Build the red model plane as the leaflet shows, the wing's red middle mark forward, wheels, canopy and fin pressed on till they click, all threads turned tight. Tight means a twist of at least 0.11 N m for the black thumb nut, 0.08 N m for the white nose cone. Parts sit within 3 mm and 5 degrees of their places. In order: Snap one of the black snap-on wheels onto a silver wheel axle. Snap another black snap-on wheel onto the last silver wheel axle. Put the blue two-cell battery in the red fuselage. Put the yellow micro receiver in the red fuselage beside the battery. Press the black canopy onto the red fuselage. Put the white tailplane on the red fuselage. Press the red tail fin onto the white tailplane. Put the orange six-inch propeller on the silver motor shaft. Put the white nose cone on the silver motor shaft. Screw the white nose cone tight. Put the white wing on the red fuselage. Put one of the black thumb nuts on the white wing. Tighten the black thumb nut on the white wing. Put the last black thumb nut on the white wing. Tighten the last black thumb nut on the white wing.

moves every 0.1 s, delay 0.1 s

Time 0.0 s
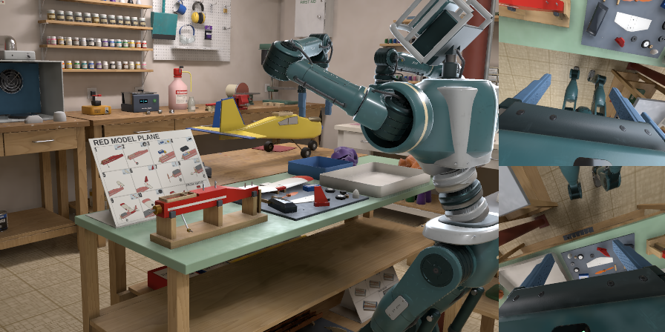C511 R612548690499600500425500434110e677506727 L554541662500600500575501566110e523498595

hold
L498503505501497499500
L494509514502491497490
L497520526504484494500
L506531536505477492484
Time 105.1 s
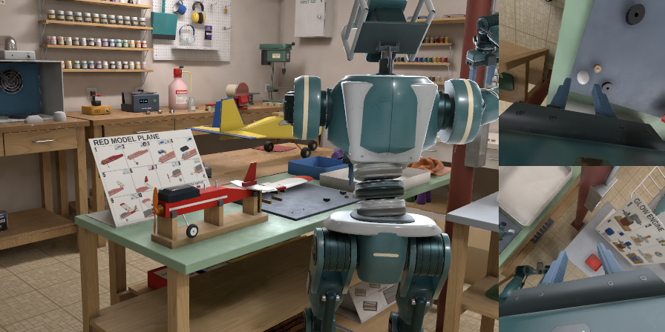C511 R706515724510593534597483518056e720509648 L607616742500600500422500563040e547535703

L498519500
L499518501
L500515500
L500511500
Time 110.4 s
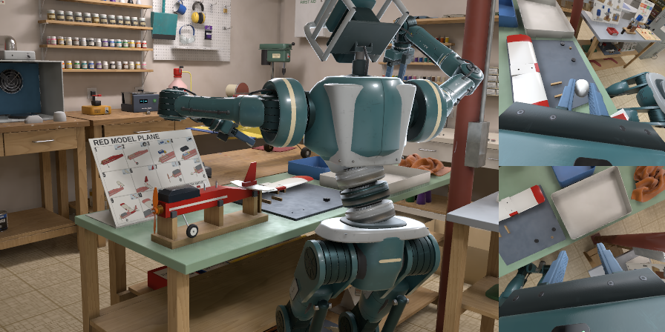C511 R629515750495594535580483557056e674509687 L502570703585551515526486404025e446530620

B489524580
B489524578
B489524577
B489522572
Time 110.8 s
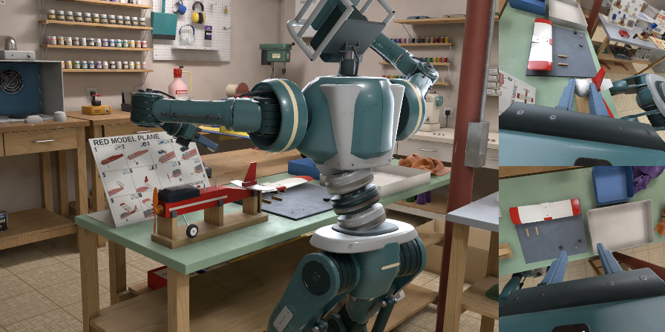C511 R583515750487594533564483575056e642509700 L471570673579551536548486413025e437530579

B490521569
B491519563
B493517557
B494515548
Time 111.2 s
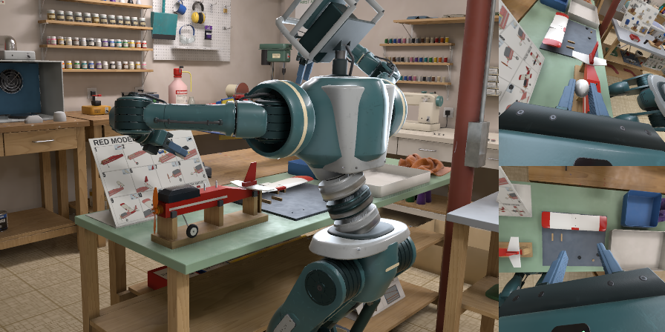C511 R544515740480593529547483587056e612509704 L451570641569550552565486425025e437530542

B495513541
B496510533
B497507524
B498505514
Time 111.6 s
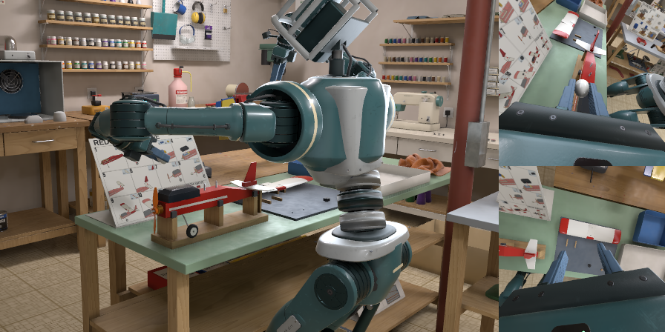C511 R521515730477593527535482592056e594509703 L442570620562550560574486435025e441530520

B499502506
hold
hold
hold
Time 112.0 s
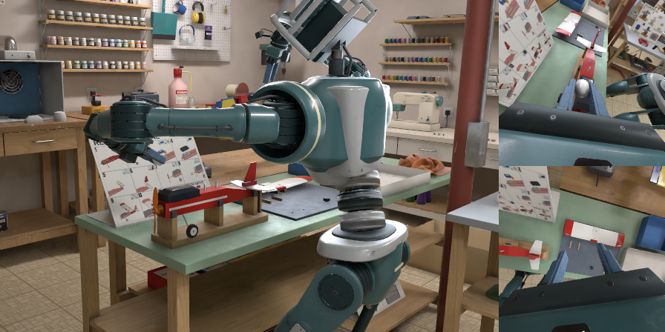C511 R517515728476593526532482593056e590509703 L441570615560550562576486437025e443530516

hold
L495500492497496493500
L490500484493492485500
L487505478490489479500
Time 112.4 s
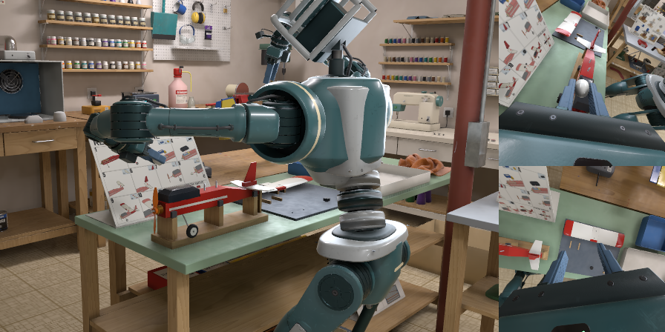C511 R517515728476593526532483593056e590510703 L440570615561549562577482439025e443530515

L487510477488487475500
L489513478487487473500
L491515479487489472500
L492517481487490471500
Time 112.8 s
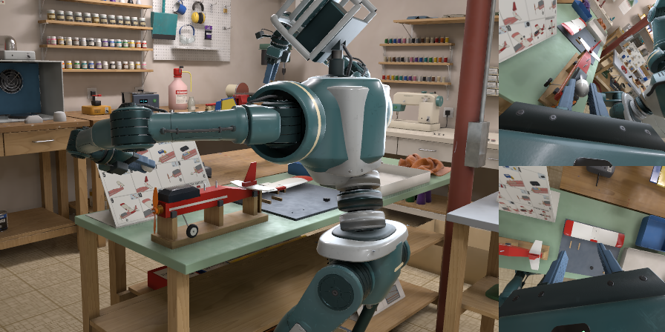C511 R517515728476593526532483593056e590510703 L435574605565538566573445460025e444534511

L492518482486491471500
L493519484486492472500
L495521486486493472500
L497524488485494472500
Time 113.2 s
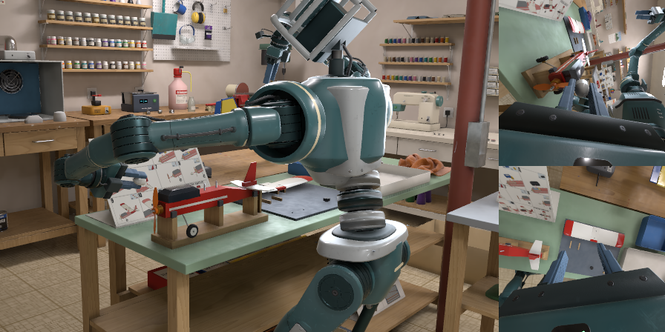C511 R517515728476593526532483593056e590510703 L431582597568523570545412484025e444540511

L498526492485495471500
L501529498485497471500
L503531503486498472500
L505528506489498477500
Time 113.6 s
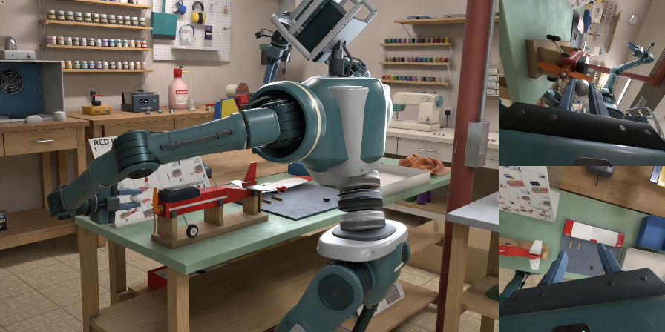C511 R517515728476593526532483593056e590510703 L430593593570508571504400508025e444548517

L507523507492499484500
L505513505496500493500
hold
hold
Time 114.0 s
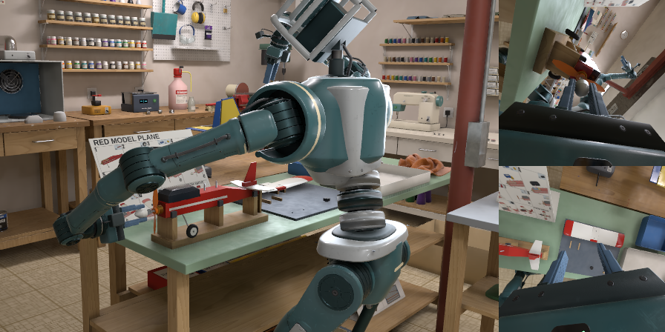C511 R517515728476593526532483593056e590510703 L433602596570500572479404520025e446557525

L500499500500500500500
hold
Le499496502
L504499503499500499500
L508499507498500499500
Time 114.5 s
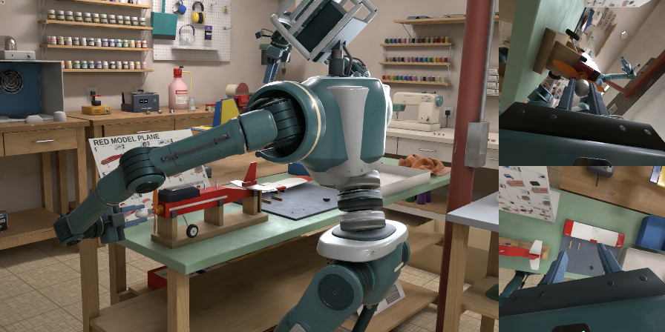C511 R517515728476593526532483593056e590509703 L433603596570500572478405521025e445557525

L506500506
L503501504
L502501504
L502501504
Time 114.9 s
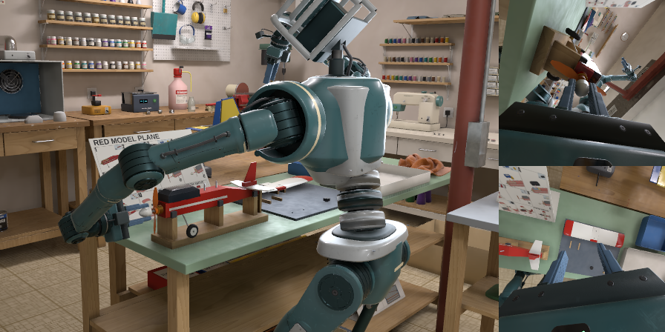C511 R517515728476593526532483593056e590509703 L435602598570501572478405522025e445555524

L502501504
L503500503
L502500502
hold
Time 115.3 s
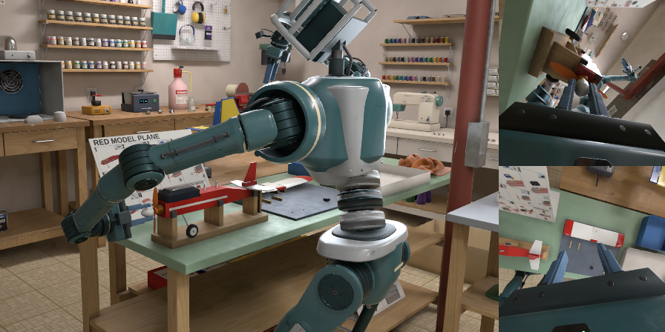C511 R517515728476593526532483593056e590509703 L436603600570500572477405522025e445555525

L500500500
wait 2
L501500501
L502500502503500503507
L502500502517500517500
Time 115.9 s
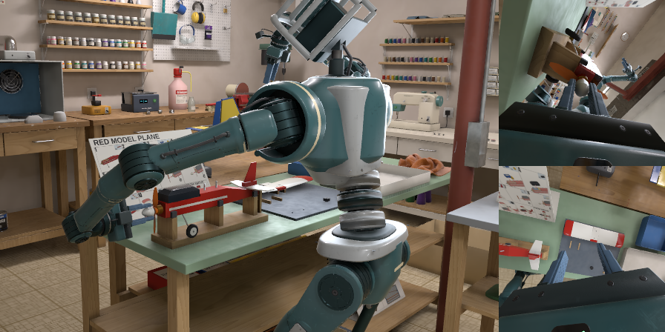C511 R517515728476593526532483593056e590509703 L437603600570500572477405522025e445555525

L501500501531500532500
L501500501538500540500
L501501501539500541500
L501501500539500541500
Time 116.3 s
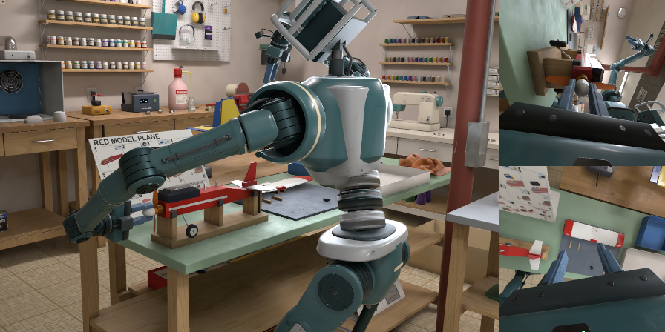C511 R517515728476593526532483593056e590509703 L437603600570500572510401490025e446557523

L501501500539500542500
L501501500540500542500e502504497
L501502501539499541500
L500502501539499541500
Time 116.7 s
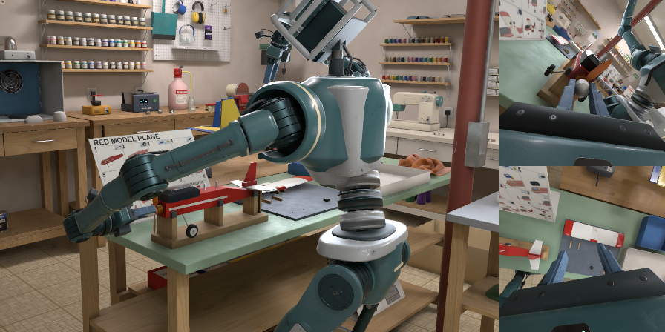C511 R517515728476593526532483593056e590510703 L437602600570500572565457437025e447560522

L500502501539500541500
L500502501539499542500
L500502501539499542500
L500502500538499541500
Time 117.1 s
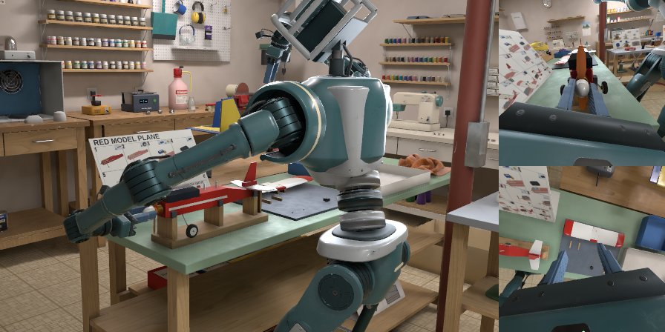C511 R517515728476593526532483593056e590510703 L437602600570500572565541437025e449564520

L500502501539499541500
L500502501539500542500e502505499
L500502501539500541500
L500502500539500541500
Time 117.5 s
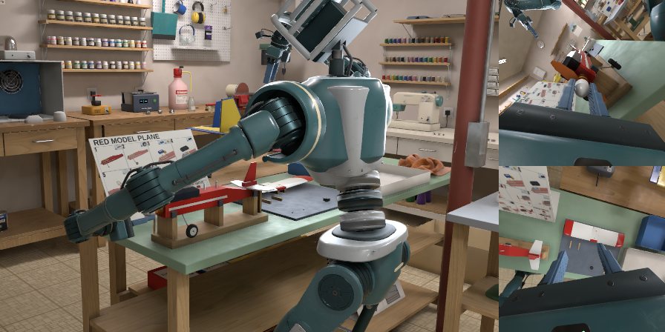C511 R517515728476593526532483593056e590510703 L437602600570500572520596481025e450567520

L500501500539499541500
L500501500540500542500
L500501500539500542500
L500501500539500541500e503504501
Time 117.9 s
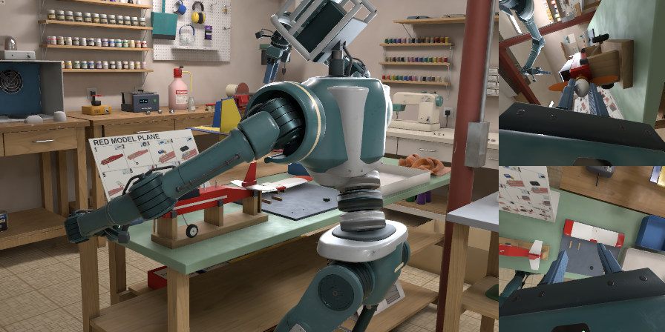C511 R517515728476593526532483593056e590510703 L437602601570500572460583539025e452570519

L500501500539500541500
L500501500540500542500
L500501500540500541500
L500501500540500541500
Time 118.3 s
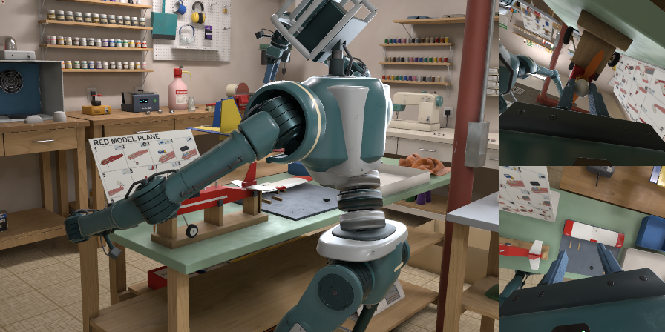C511 R517515728476593526532483593056e590509703 L437602601570500572429512569025e454573520

L500501500536500538500
L501501500523500524500
L501501500508500508500
hold
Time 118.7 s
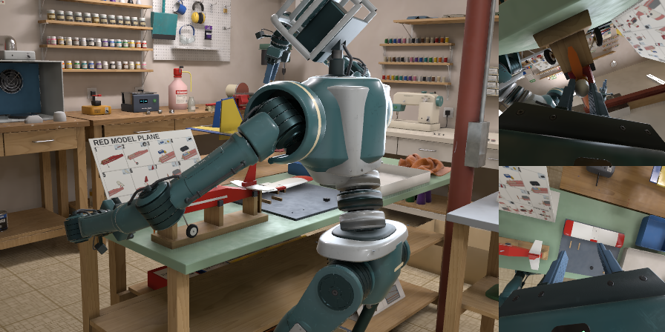C511 R517515728476593526532483593056e590509703 L437602601570500572441443557025e456575520

hold
L500501499482500482510
L500501498465500464506e495491496
L499500499459500457500
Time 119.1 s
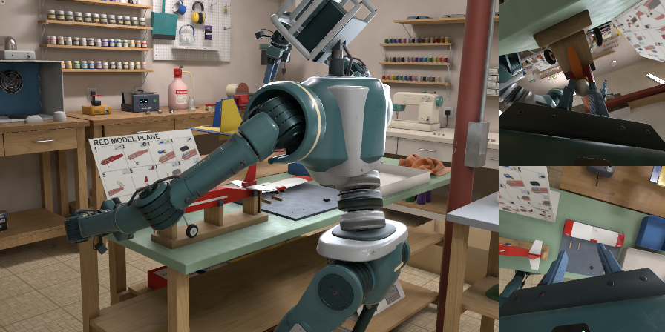C511 R517515728476593526532483593056e590509703 L437603601570500572437454562028e456575520

L499499500459500457500
L500499500459500458500
L500499500459500458500
L499499500459500457500
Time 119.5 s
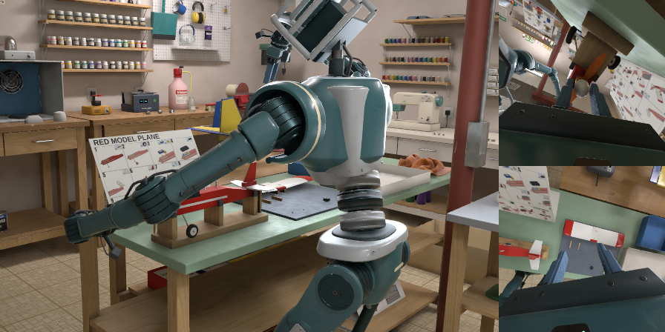C511 R517515728476593526532483593056e590509703 L437603600570500572435541564031e453572519

L499500500459499458500
L500500500459500458500e495490499
L500500500459500457500
L499500501459500457500
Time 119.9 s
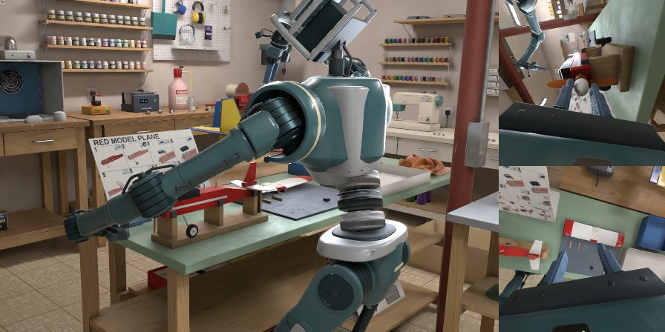C511 R517515728476593526532483593056e590510703 L437603600570500572482597517031e451568519

L500500501459500458500
L500500500460500458500
L500500500459500458500
L500500500459500458500e495490501
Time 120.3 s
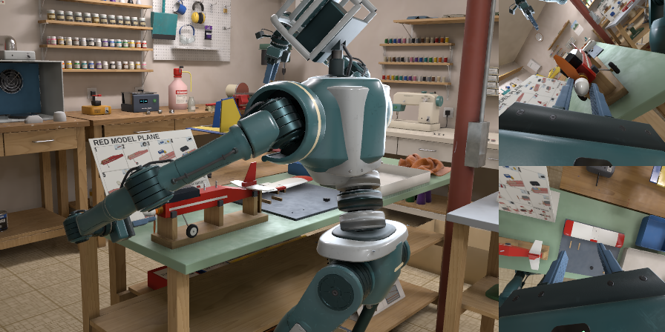C511 R517515728476593526532483593056e590510703 L437603600570500572543580458031e450566520

L500499500460500458500
L500500500459500457500
L500500500459500457500
L500500500459500458500
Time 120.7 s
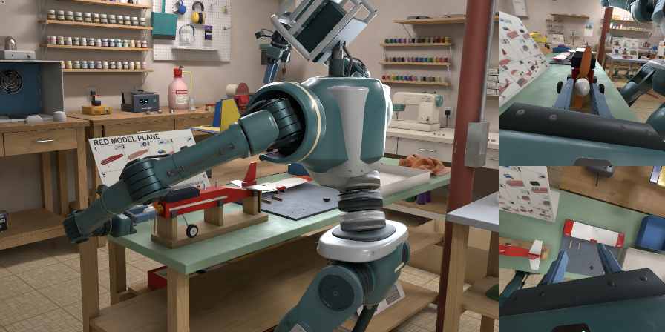C511 R517515728476593526532483593056e590510703 L437603600570500572572503430031e448562521

L500500500459500458500
L500500500459500457500e496491505
L500500500460500458500
L499499501459500458500
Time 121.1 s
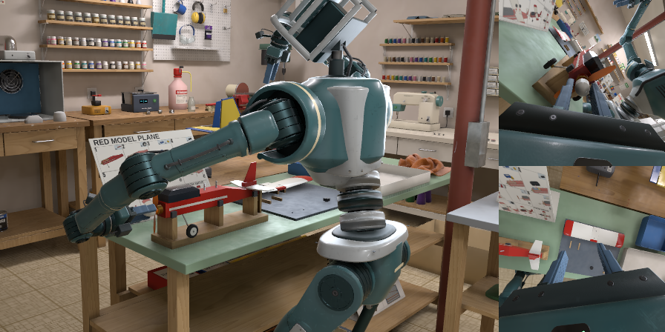C511 R517515728476593526532483593056e590510703 L437603600569500572552431450031e447559522

L500500501465500464492
L501500500494500493500
L501500500525500525500
L500501500538500540496
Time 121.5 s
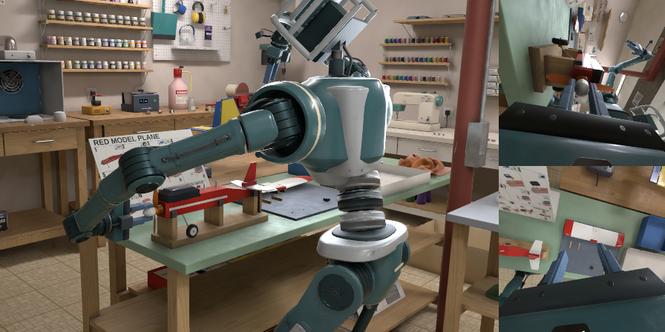C511 R517515728476593526532483593056e590510703 L437603600570500572509401492025e446557523

L500501500541500543500e503505497
L500501500541500543500
L500502500540500542500
L500502500540500542500
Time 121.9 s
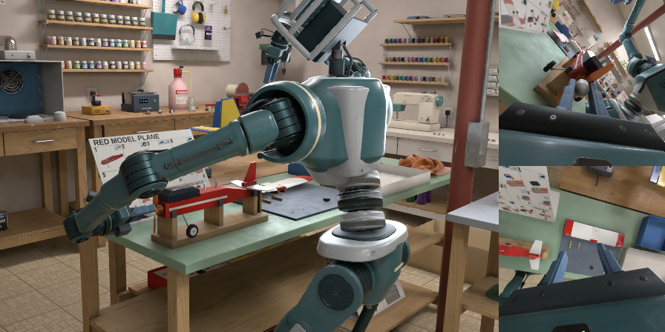C511 R517515728476593526532483593056e590510703 L437602600570500572560446442025e447560522

L500502500540500543500
L500502500540499543500
L500502500541499543500
L499502500541499543500e503505498
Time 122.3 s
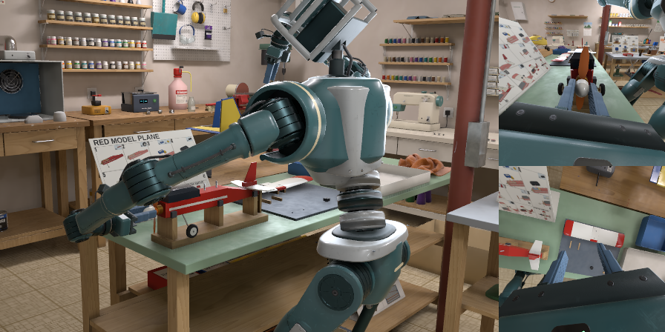C511 R517515728476593526532483593056e590510703 L437602600570500572568531434025e449563520

L499502501541499543500
L499502501541499543500
L500502500540499542500
L499502500540499542500
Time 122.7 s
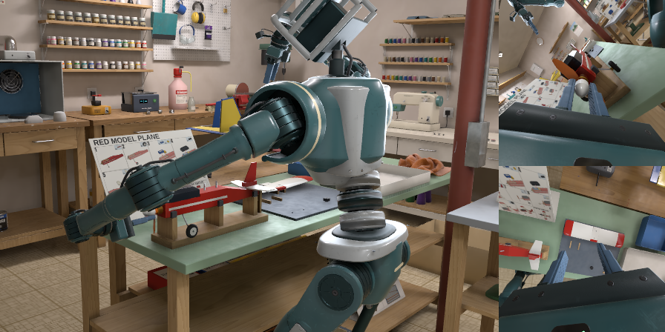C511 R517515728476593526532483593056e590510703 L437602600570500572525594476025e450566520

L499501500541500543500
L500501500540500543500
L500501500540499542500e503504498
L500501500540500542500
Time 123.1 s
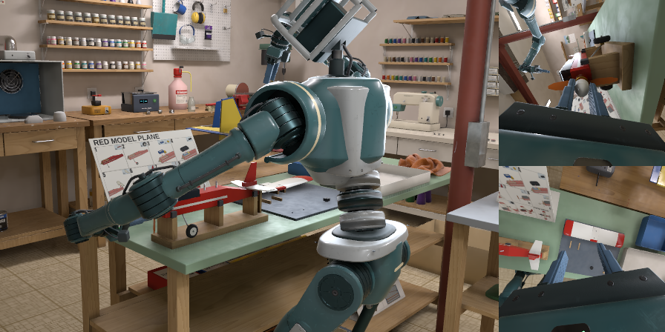C511 R517515728476593526532483593056e590510703 L437602600570500572463586536025e452570519

L500501500541500543500
L500500500541500543500
L500500500541500543500
L500500500541500542500
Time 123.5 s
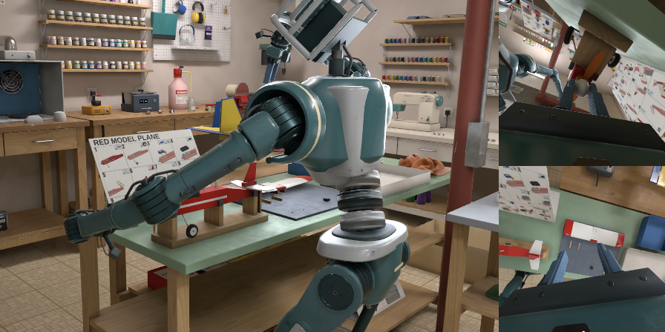C511 R517515728476593526532483593056e590509703 L437603600570500572429513569025e454572520

L500500500538500539500
L501500500523500524500
hold
L501501500501500501500
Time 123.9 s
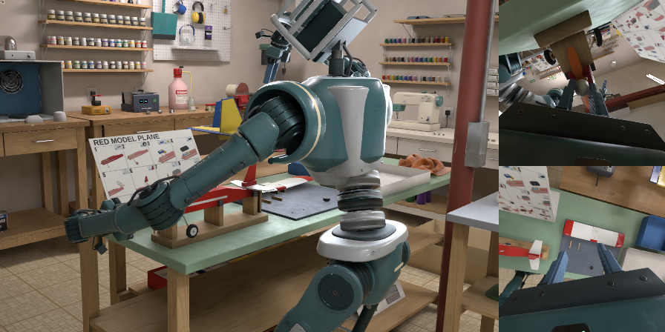C511 R517515728476593526532483593056e590509703 L437603601569500572440446558025e456575520

hold
hold
L500501500483500482510
L500500500465500464506e494492498
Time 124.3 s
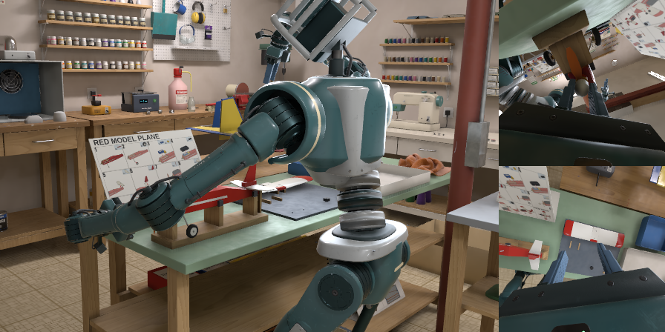C511 R517515728476593526532483593056e590509703 L437603601569500572441442556025e456576520

L500500500459500458500
L500499500459500457500
L500499500460500458500
L499500500459500457500
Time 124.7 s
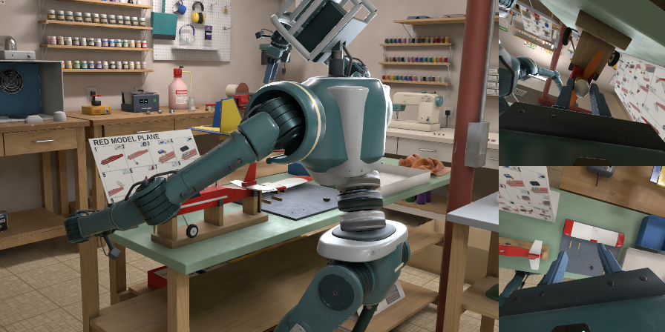C511 R517515728476593526532483593056e590510703 L437603601570500572430519568031e454573519

L499500500459500458500
L500500500459500458500e495490499
L500500500460499458500
L500500500459499457500
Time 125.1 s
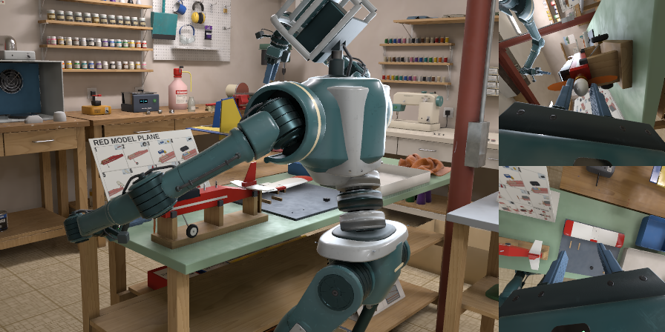C511 R517515728476593526532483593056e590510703 L437603600570500572474593525031e452569519

L500500500459500457500
L500500500459500458500
L499499500460500458500
L500500500459500457500e495490503
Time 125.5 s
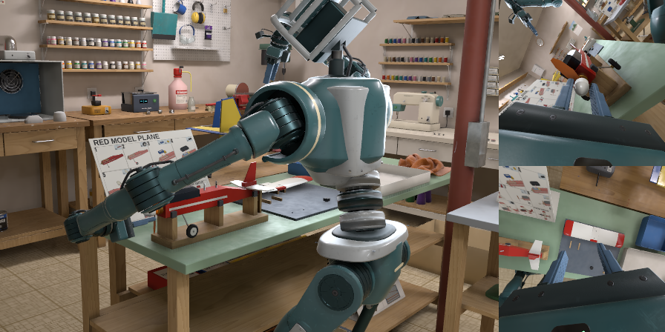C511 R517515728476593526532483593056e590510703 L437603600569500572536586465031e450566519

L500500500459500457500
L500500500459500458500
L500500500459500457500
L500500500460500458500
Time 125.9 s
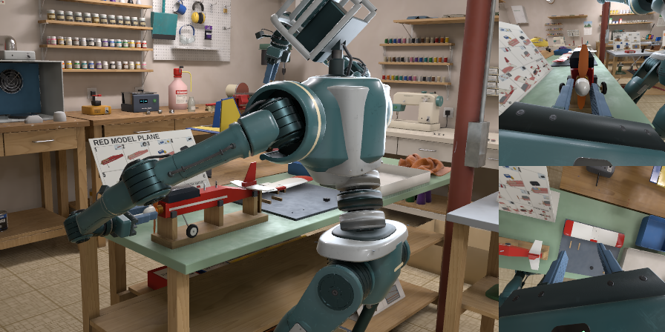C511 R517515728476593526532483593056e590509703 L437603600569500572571513431031e449563520

L500500500460500458500
L500500501459500457500e495491505
L500500501459500457500
L500499500459500457500
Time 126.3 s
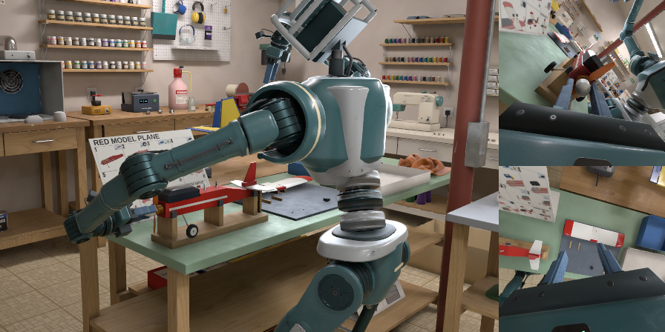C511 R517515728476593526532483593056e590510703 L437603601569500572552431450031e447560522

L500500500460500458500
L500500500466500464492
L500500500494500493500
L500500500524500525500
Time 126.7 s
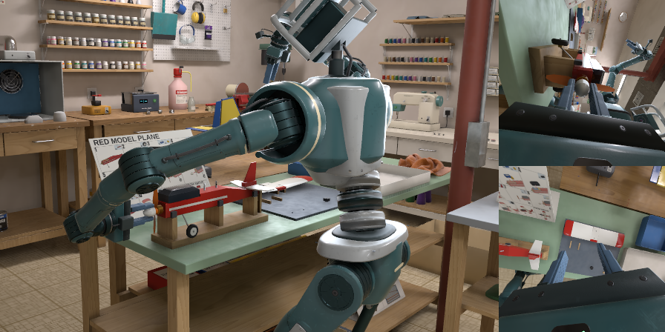C511 R517515728476593526532483593056e590510703 L437603600569500572505400496025e446557523

L500501500538500540500
L500501500541500543500e502505498
L500501500540500543497
L500502500540500543500
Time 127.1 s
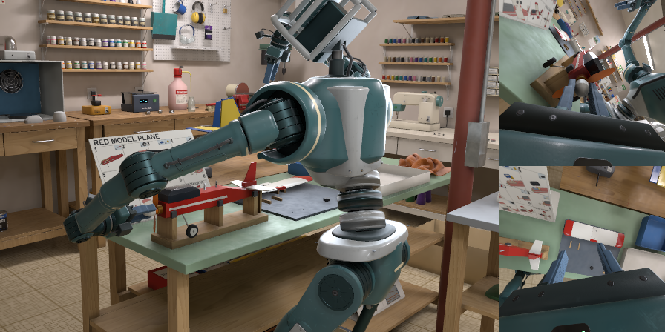C511 R517515728476593526532483593056e590510703 L437602600569500572550428452025e447559522

L500502500541500543500
L500502500540500542500
L500502500540499543500
L499502500540499543500
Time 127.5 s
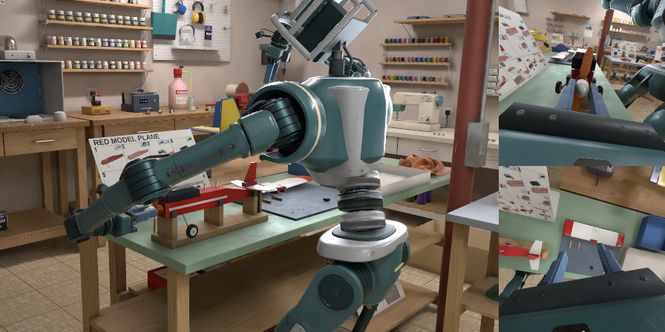C511 R517515728476593526532483593056e590510703 L437602600570500572571509430025e448562521

L499502500540500543500e503505499
L499502500541500543500
L499502500540499542500
L500502500540499542500
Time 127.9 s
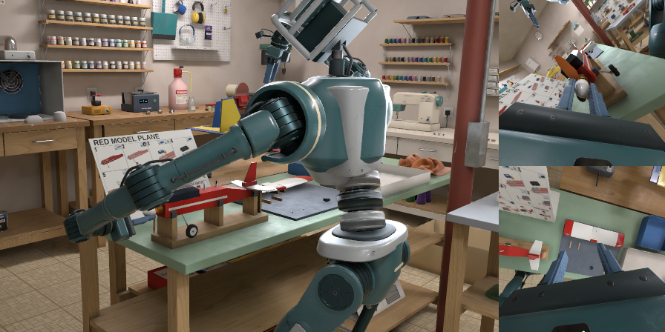C511 R517515728476593526532483593056e590510703 L437602600570500572532589469025e450565520

L500502500540500542500
L500501500540500542500
L500501500540500542500e503505499
L500501500541500543500
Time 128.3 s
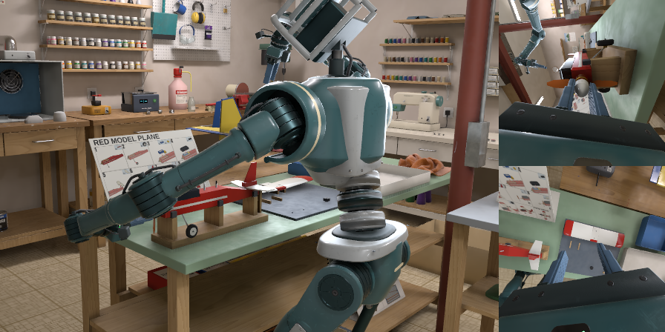C511 R517515728476593526532483593056e590510703 L437602601570500572471591529025e452569519

L500501500541500543500
L500501500541500543500
L500500500541500542500
L500500500540500542500
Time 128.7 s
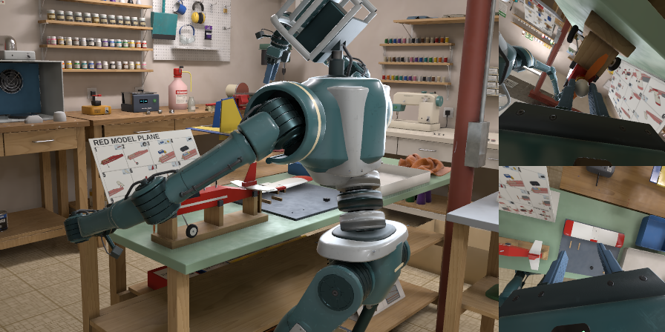C511 R517515728476593526532483593056e590510703 L437603601570500572431524568025e454572520

L500500500540499542500e503504499
L501500500538500539500
L500501500524500525500
hold
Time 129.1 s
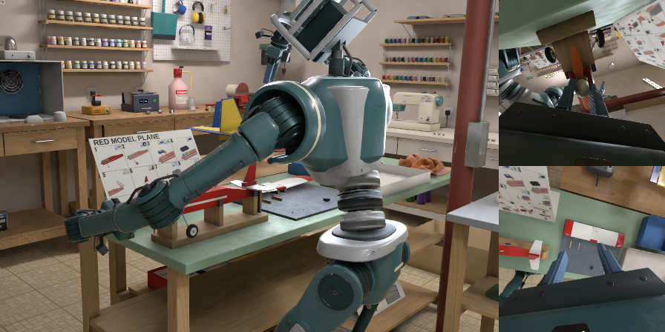C511 R517515728476593526532483593056e590509703 L437602601570500572440446558025e455575520

hold
hold
L500501500482500482506
L500501500465500464500
